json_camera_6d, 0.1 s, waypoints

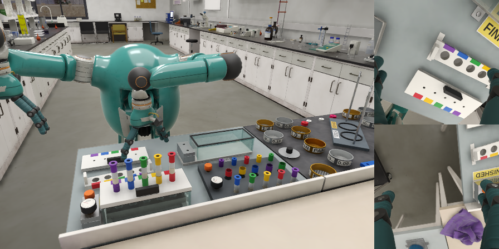R -457 12 668, 0 91 41, 99 -6 14, 126, tips 0 -75 146, 12 74 147, -12 74 147. L -139 78 850, 0 91 42, -68 31 -66, 126, tips 0 86 139, 12 -84 140, -12 -84 140. Camera 527, 1 -91 -41
{"right": {"position": [-0.457, 0.012, 0.668], "rotation": [-0.149, -0.405, 0.902, 0.989, -0.059, 0.137], "gripper": 0.126, "thumb": [0.000, -0.075, 0.146], "index": [0.012, 0.074, 0.147], "middle": [-0.012, 0.074, 0.147]}, "left": {"position": [-0.139, 0.078, 0.850], "rotation": [0.730, 0.285, -0.621, -0.683, 0.307, -0.662], "gripper": 0.126, "thumb": [0.000, 0.086, 0.139], "index": [0.012, -0.084, 0.140], "middle": [-0.012, -0.084, 0.140]}}

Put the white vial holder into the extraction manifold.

{"right": {"position": [-0.456, 0.012, 0.668], "rotation": [-0.149, -0.411, 0.900, 0.989, -0.057, 0.137], "gripper": 0.126, "thumb": [0.000, -0.075, 0.146], "index": [0.012, 0.074, 0.147], "middle": [-0.012, 0.074, 0.147]}, "left": {"position": [-0.215, 0.107, 0.822], "rotation": [0.383, 0.392, -0.837, -0.924, 0.161, -0.347], "gripper": 0.126, "thumb": [0.000, 0.085, 0.139], "index": [0.012, -0.084, 0.140], "middle": [-0.012, -0.084, 0.140]}}
